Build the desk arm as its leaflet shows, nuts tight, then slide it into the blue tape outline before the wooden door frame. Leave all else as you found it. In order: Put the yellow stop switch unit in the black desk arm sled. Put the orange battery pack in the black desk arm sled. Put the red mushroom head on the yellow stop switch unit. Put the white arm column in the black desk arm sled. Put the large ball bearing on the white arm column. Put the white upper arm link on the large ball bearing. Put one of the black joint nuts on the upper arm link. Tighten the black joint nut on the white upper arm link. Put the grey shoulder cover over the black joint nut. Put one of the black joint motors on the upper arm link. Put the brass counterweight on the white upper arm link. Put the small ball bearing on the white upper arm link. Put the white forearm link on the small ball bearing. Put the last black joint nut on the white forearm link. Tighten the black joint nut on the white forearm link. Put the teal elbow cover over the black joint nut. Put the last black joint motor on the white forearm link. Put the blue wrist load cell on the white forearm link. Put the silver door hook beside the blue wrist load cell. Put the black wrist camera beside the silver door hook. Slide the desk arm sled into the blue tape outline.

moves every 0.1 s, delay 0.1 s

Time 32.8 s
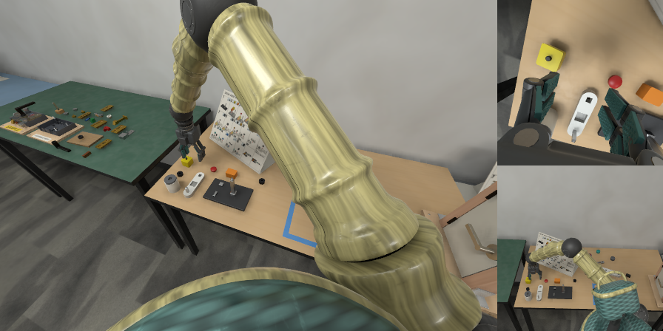C545 R434650415501600499595499470069e491515342 E484545

R473514523501507501500e495534517
R477515520501506501500e494533514
R482516517501506501500e492529509
R488514511e495522507
R494511505501501500503e500514507
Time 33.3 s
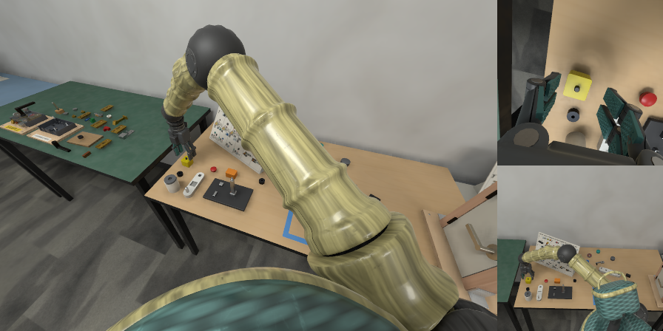C545 R422659424500600499592500460069e487532349 E484545

R499506502501501500503
R501502501501500501503
R500500500500500501494
R500499500500500500500
hold
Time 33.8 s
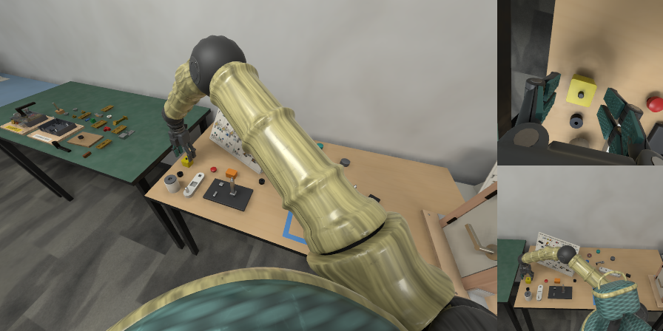C545 R421661425500600500591500459066e487534350 E484545

hold
hold
R500505498
R500511496
R500517497
R501519498
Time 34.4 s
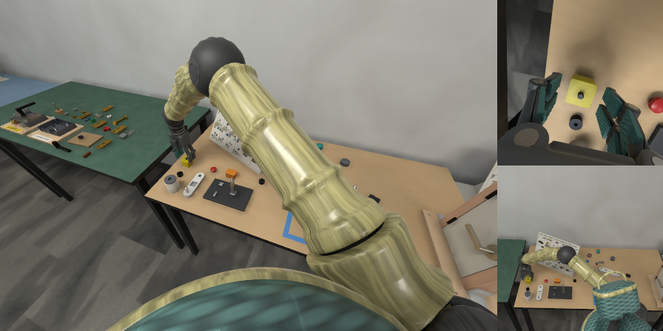C545 R421664424500600500591500459066e486536350 E484545

R501517499
R500511500
R500505500
hold
hold
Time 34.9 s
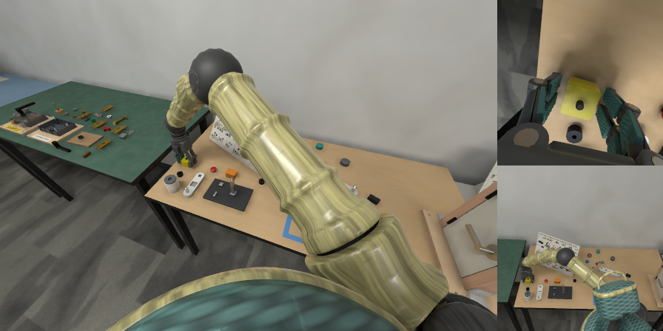C545 R422671424500600500591500459066e486539351 E484545

R500500500500500500487
hold
hold
hold
R500499500500500500481
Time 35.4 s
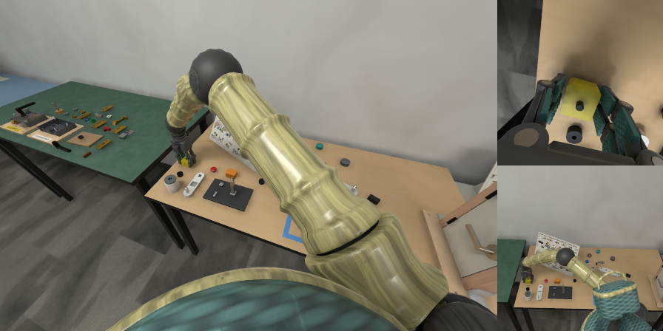C545 R422671424500600500591500459053e485539351 E484545

hold
hold
hold
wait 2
R501493499
R503486497
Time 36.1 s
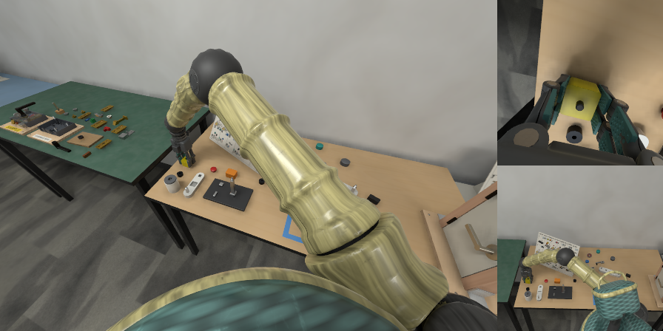C545 R422670423500600500591500459043e486538351 E484545

R511482490
R520481483500499499500
R527484479
R531490476499499500500
R535494472499498500500
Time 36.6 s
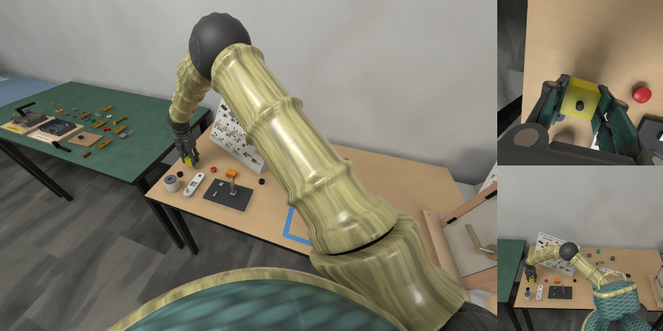C545 R433662415500600501592501460043e492521347 E484545

R539495469e521467492
R542495466499499499500e523467492
R542495466499498499500
R537495470
R532496474499499500500
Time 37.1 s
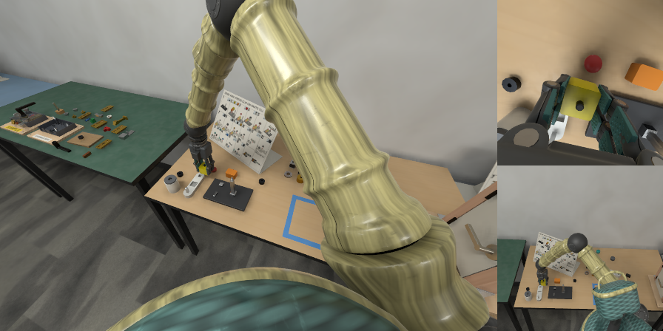C545 R455659398500600500593500463043e502504342 E484545

R528498478
R525500480500499499500
R523503482500499499500
R520506484
R514510490
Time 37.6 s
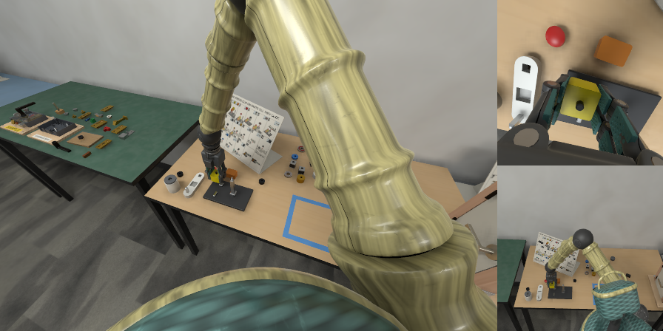C545 R469660387500600500593500464043e508497340 E484545

R506510496
R501507498
R500502499500499500500
hold
hold
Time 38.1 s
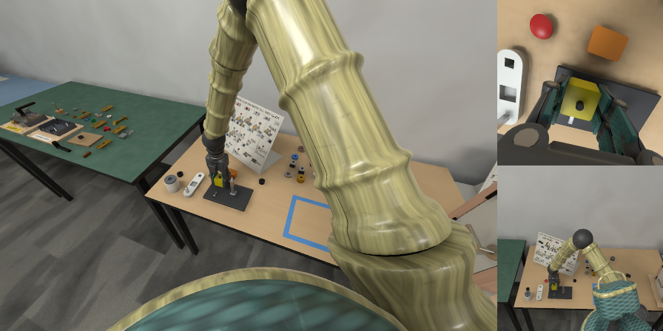C545 R471663386500600500594500465043e508499341 E484545

hold
R500502499
R501504499500501500500
R501505500
R500505500
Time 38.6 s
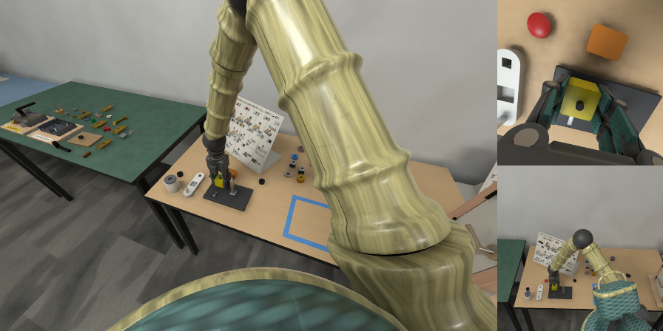C545 R471664386500600500593500464043e507500341 E484545

R499505500
R500505500
R500505500
R500505500
R500505500
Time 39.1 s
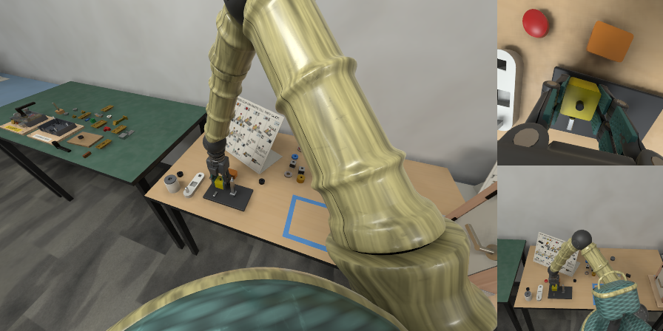C545 R471667386499600500593500464043e507501342 E484545

R500504500
hold
hold
R500503500
R500501500500500500514
R500501500500500500512
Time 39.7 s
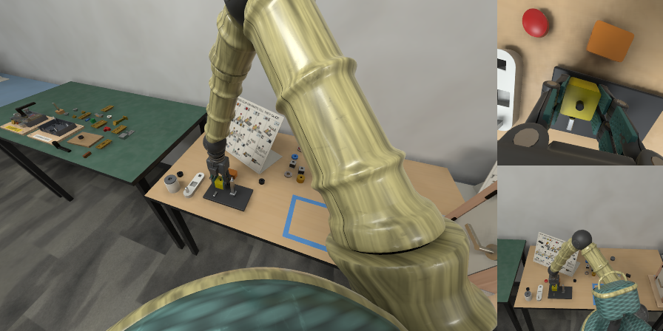C545 R471667386499600500593500464046e507502342 E484545

hold
hold
hold
hold
R501492500
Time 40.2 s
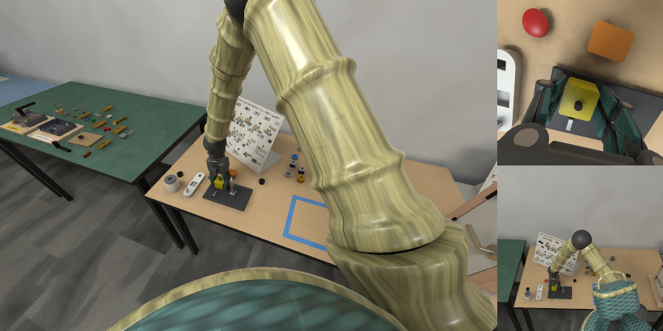C545 R471667386500600500593500464055e507502342 E484545

R501483500500498500500
R502473502500492500500e517484494
R503469506500484499500e525483496
R505477510500476499500e529490504
R507489513500470500500e530499512
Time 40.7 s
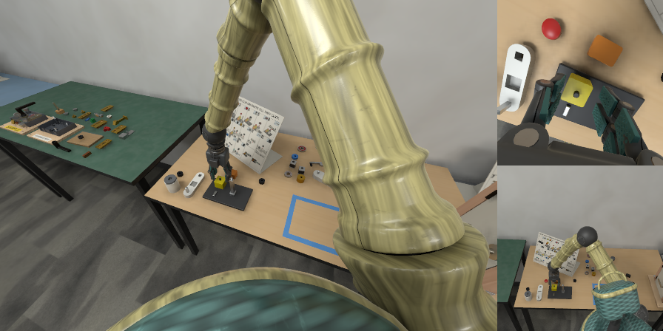C545 R472654388500600500599500487055e517494341 E484545

R508497514500467500500e531506516
R508498514500466500504
R507498514500466500500
R507498514500467500497
R507499513500467500500
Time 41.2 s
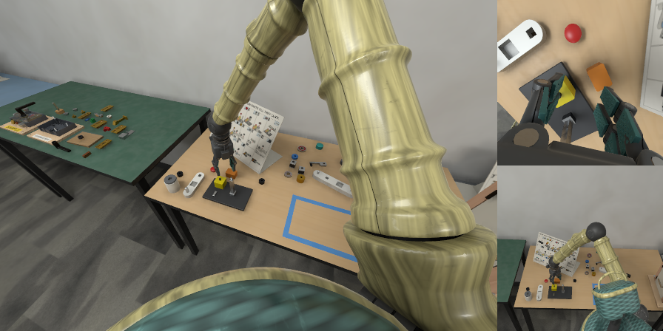C545 R477653396500600500587500549057e534499350 E484545

R508499514501467500500
R507500513501468500500
R507504511500471500500e525516514
R505511509500477500500e518519514
R504518507500483500504e509519513
